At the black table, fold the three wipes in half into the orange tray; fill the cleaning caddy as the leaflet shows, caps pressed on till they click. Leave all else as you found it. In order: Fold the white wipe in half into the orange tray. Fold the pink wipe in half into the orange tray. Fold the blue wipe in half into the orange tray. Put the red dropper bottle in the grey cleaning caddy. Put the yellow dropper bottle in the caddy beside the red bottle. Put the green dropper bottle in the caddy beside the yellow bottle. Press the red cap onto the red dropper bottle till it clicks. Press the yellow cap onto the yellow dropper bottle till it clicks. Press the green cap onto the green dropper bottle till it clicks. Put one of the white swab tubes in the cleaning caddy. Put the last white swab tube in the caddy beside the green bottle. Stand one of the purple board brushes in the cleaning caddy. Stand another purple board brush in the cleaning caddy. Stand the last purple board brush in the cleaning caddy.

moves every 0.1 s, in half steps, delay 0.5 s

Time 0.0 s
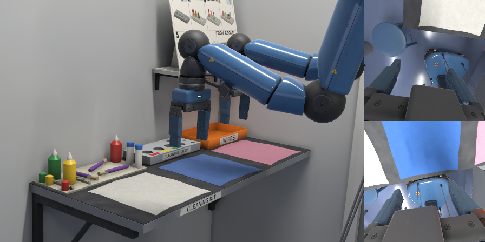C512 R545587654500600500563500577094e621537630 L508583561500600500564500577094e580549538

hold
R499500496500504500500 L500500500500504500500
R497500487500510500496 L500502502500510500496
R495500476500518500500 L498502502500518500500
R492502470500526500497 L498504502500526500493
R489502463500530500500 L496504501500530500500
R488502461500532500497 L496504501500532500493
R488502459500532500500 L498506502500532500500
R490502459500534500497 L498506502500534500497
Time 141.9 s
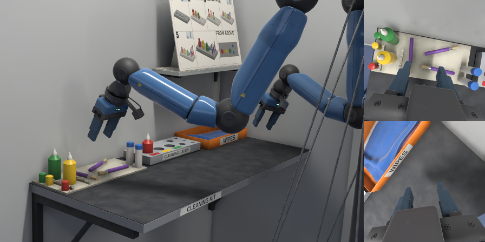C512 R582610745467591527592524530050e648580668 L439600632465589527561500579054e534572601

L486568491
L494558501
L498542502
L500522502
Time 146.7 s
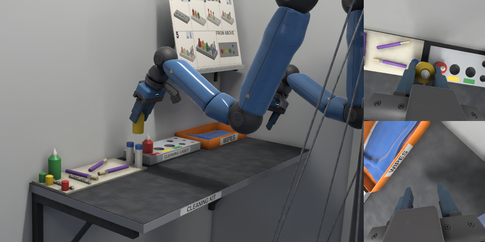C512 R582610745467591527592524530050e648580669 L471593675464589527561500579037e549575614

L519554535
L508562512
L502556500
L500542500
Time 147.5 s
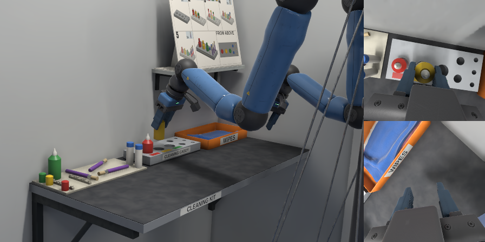C512 R582610745467591527592524530050e648580669 L485608697464589527561500579037e553575619

hold
L498498498
hold
hold
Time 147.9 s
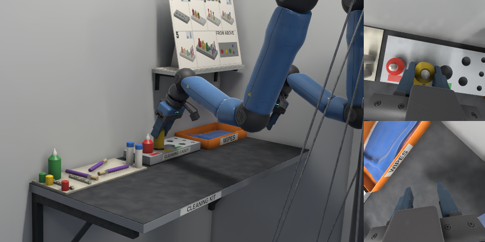C512 R582610745467591527592524530050e648580668 L485612697464589528561500579037e554575619

hold
L502502500
L504506501
L504508501
L502510500
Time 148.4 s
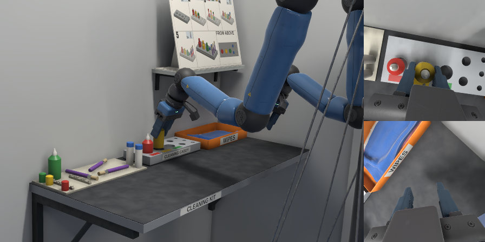C512 R582610745467591527592524530050e648580668 L485612697464589528561500579037e554575619

L500510500
L500510500
L500510498
L500510498
L500510500
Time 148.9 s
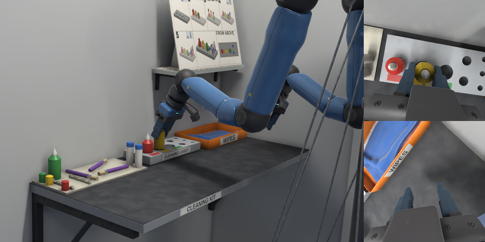C512 R582610745467591527592524530050e648580668 L485613697464589528561500579037e554575618

L500510500
L500510500
L500510498
L500510498
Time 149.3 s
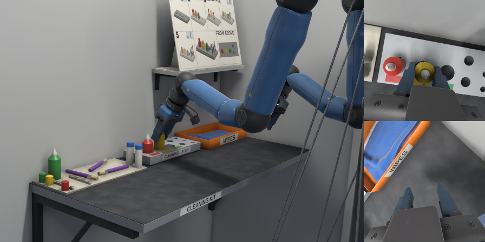C512 R582610745467591527592524530050e648580668 L485616697464589528561500579037e554576618

L500508500
L502508500
L502510500
L500508500
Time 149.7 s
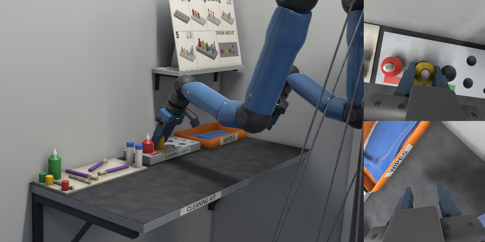C512 R582610745467591527592524530050e648580668 L485618697464589528561500579037e555576618

L500500500
hold
hold
hold
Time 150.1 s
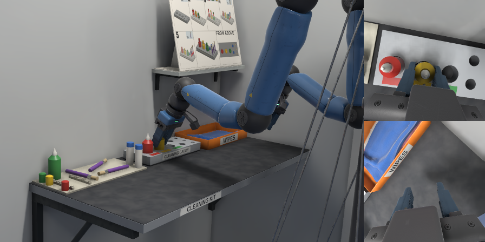C512 R582610745467591527592524530050e648580668 L485620697464589528561500579037e555576617

hold
hold
L500500500500500500511
hold
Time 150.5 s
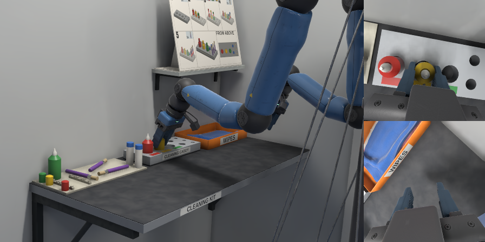C512 R582610745467591527592524530050e648580668 L485620697464589528561500579037e555576618

hold
hold
hold
hold
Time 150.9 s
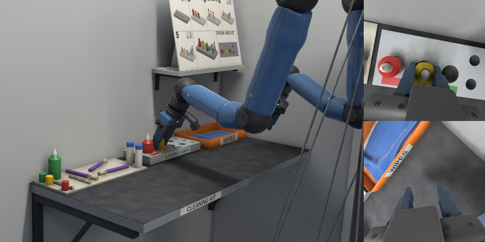C512 R582610745467591527592524530050e648580668 L485620697464589528561500579037e555576618

L500482498
L503462496
L505444497502500502500
L502434492502500502504
L483442472502500502500
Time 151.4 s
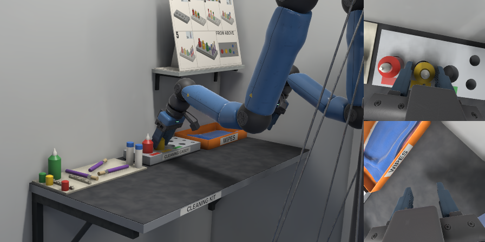C512 R582610745467591527592524530050e648580669 L485620697464589528561500579048e555576618

L463456451504500503506
L452470439504500503500
L447482434501500504500
L445490433
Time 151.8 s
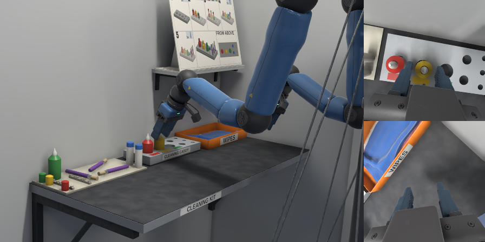C512 R582610745467591527592524530050e648580668 L486609696463588528561500579048e555576617

L445496433502500502500
L444498435
L444500435
L442498435502498502500
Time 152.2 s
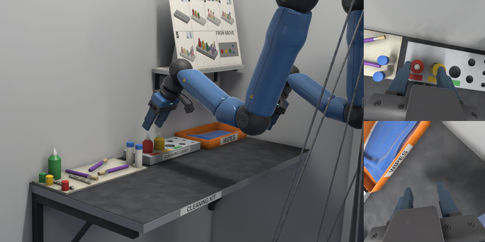C512 R582610745467591527592524530050e648580668 L476602683461587530561500579054e553577613

L442498435
L442498437500500502500
L442498437500500502500
L442500437
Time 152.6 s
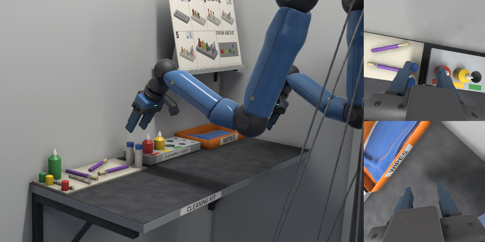C512 R582610745467591527592524530050e648580668 L463601669460586531561500579054e550577609

L439498438502500502500
L439498438
L439500438
L439500438502498502500
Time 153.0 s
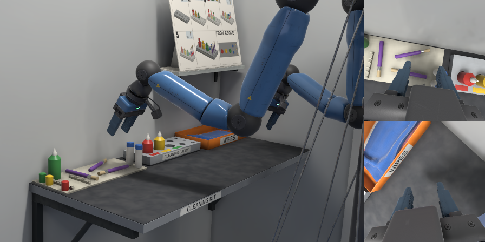C512 R582610745467591527592524530050e648580668 L450601654459585532561500579054e545575606

L437498440
L436502444500500502500
L433510449
L433526457
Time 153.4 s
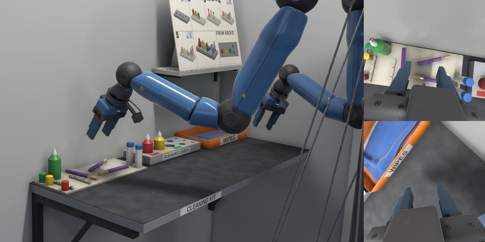C512 R582610745467591527592524530050e648580668 L437601640458585533561500579054e536572603

L439542471
L456556487
L473562502
L486554507
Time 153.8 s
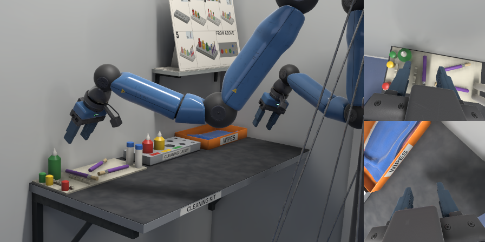C512 R582610745467591527592524530050e648580668 L422602628457584533561500579054e525567600

L494540507
L499522504
hold
hold
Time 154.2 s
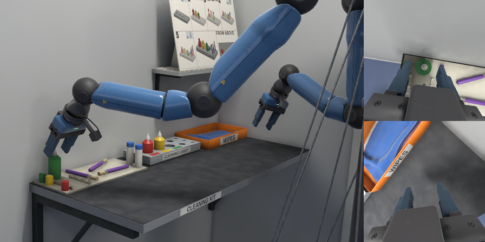C512 R582610745467591527592524530050e648580668 L411614624457584533561500579054e516561599

hold
hold
L502500502
hold
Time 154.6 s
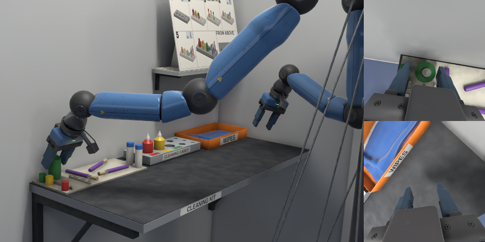C512 R582610745467591527592524530050e648580668 L410619625457584533561500579054e515560599

hold
L500500500
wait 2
L500500500500500500460
L500500500500500500460
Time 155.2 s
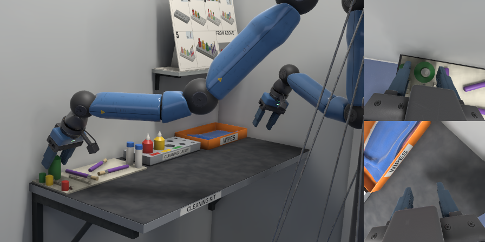C512 R582610745467591527592524530050e648580669 L411620625457584533561500579054e515560599

L500498500500500500460
L500498500500500500460
L500500500500500500490
L500500500500500500490
L500498500500500500490
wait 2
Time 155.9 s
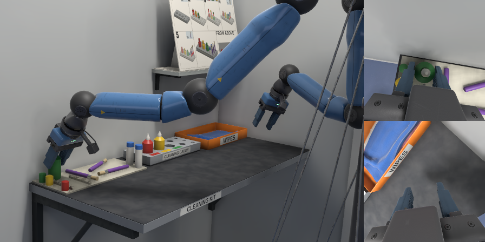C512 R582610745467591527592524530050e648580668 L411619625457584533561500579037e515560599

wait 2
L502484498
L506466499
L510448502
L519438506
L537442518
L552454534
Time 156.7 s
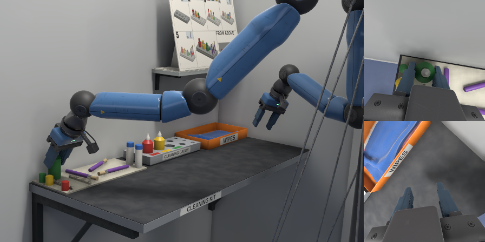C512 R582610745467591527592524530050e648580668 L411619625457584533561500579037e515560599

L561466541
L564472546
L565478549
L565482551
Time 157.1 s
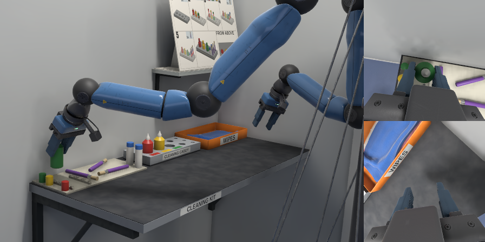C512 R582610745467591527592524530050e648580668 L414607626457584533561500579037e520564600

L565486552
L564488554
L565490552
L564490554
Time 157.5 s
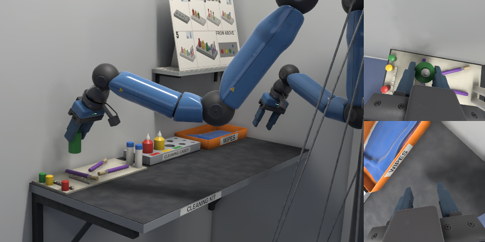C512 R582610745467591527592524530050e648580669 L428599635456584533561501580037e531570603

L564492554
L562492554
L562492554
L564494556
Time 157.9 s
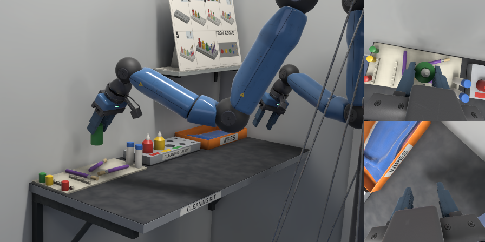C512 R582610745467591527592524530050e648580669 L442596647457584533561500580037e541574605

L562494556
L559496558
L559496559
L559496559
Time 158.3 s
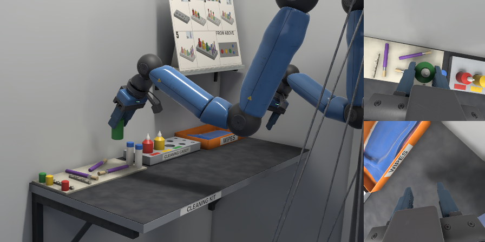C512 R582610745467591527592524530050e648580669 L456594659457584533561501580037e549576607

L557498561
L554500563
L554502563
L554504565
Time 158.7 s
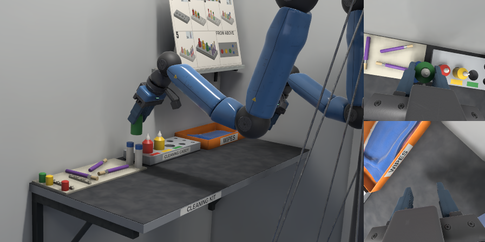C512 R582610745467591527592524530050e648580669 L470593672457584533561501580037e554577609

L551508566
L548514565
L536526563
L522538560
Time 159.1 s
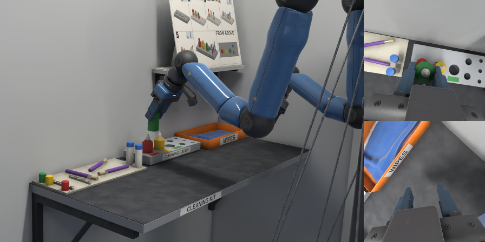C512 R582610745467591527592524530050e648580669 L483593686457584533561500580037e557577613

L504550548
L493558531
L491550514
L495538503
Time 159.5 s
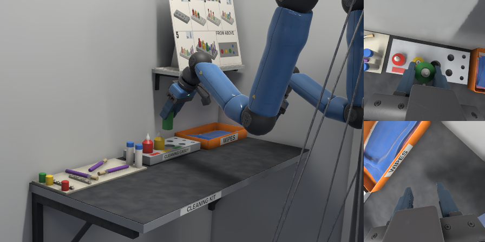C512 R582610745467591527592524530050e648580669 L494596700457584533561500579037e558576619

L498522498
hold
hold
hold
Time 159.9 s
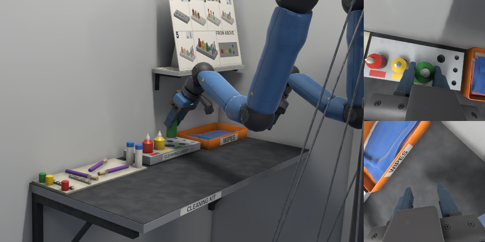C512 R582610745467591527592524530050e648580669 L495608710457584532561500579037e557575622

hold
L498504500
L498508502
L498508502
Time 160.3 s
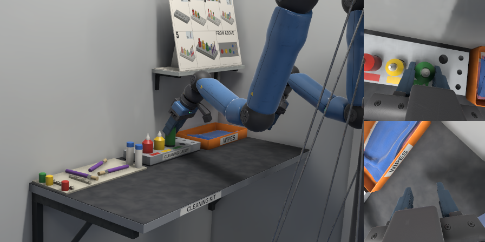C512 R582610745467591527592524530050e648580668 L494612710457584533561500579037e558575621

L500508500
L500510498
L500512498
L500500500500500500500
hold
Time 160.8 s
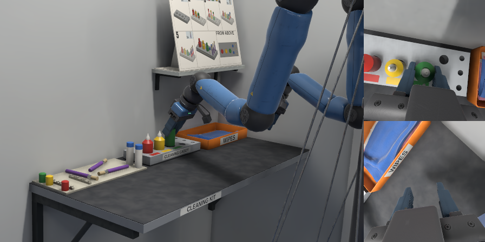C512 R582610745467591527592524530050e648580668 L494613710457584533561500579037e558575621

hold
hold
hold
hold
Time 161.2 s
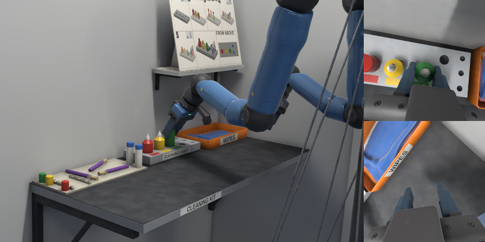C512 R582610745467591527592524530050e648580668 L494614709457584533561500579037e558575621

hold
L500498498
hold
L502504498
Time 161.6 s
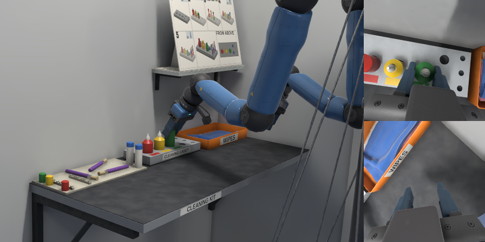C512 R582610745467591527592524530050e648580668 L494614710457584533561500579037e558575621

L502508498
L502510498
L500510500
L500510500
L500510500
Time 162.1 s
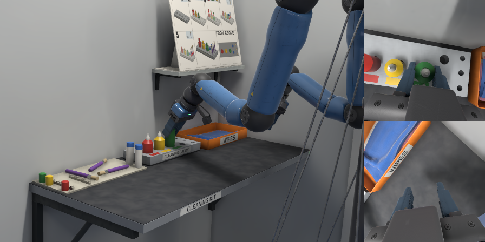C512 R582610745467591527592524530050e648580669 L494613710457584533561500579037e558575621

L500512498
L500510500
L500510500
L500510500
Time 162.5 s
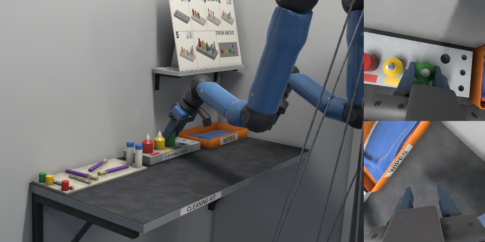C512 R582610745467591527592524530050e648580669 L494616710457584533561500579037e558576620

L500510498
L500510500
L500508500
L500500500
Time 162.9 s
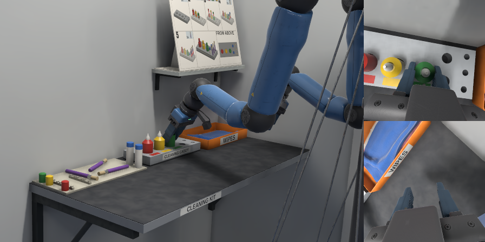C512 R582610745467591527592524530050e648580668 L494618710457584533561500579037e558576620

hold
hold
hold
hold
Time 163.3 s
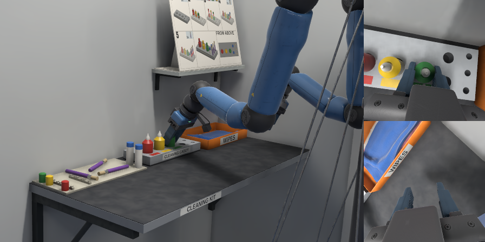C512 R582610745467591527592524530050e648580668 L494620709456584533561500579037e558576620

hold
L500500500500500500510
hold
hold
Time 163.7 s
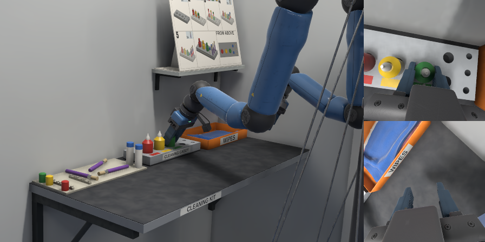C512 R582610745467591527592524530050e648580668 L494620709457584533561500579037e558576620

hold
hold
hold
hold
hold
